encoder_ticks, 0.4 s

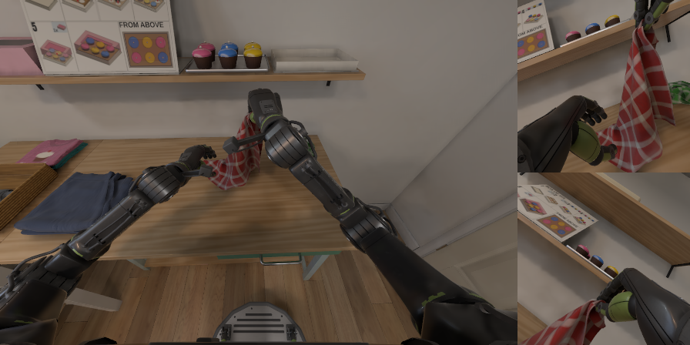R joints 51 10 -44 114 -9 -71 42, 573 19 1193, 77 20 -61, 59 16 79, 0, tips 15 40 125, 19 53 126, 5 51 127, -12 47 121, -28 49 109. L joints 32 44 -36 125 13 -64 66, 535 160 1026, 47 -30 -83, -88 -12 -46, 50, tips 15 -15 124, 21 -79 126, 4 -79 125, -12 -80 122, -27 -82 109. Torso joints 461. Base. Head 0 46. Camera 104 2 1431, 70 0 -72, 0 -100 0
2634,2157,1544,3350,1947,1245,2524,0,15,40,125,19,53,126,5,51,127,-12,47,121,-28,49,109,2409,2548,1634,3466,2201,1324,2798,50,15,-15,124,21,-79,126,4,-79,125,-12,-80,122,-27,-82,109,461,0,0,2048,2049,2569

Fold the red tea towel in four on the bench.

2636,2157,1545,3349,1948,1244,2524,0,20,76,106,20,33,116,5,38,120,-12,47,121,-28,50,109,2352,2418,1606,3511,1973,1193,2934,50,15,-15,124,21,-79,126,4,-79,125,-12,-80,122,-27,-82,109,460,0,0,2048,2049,2569
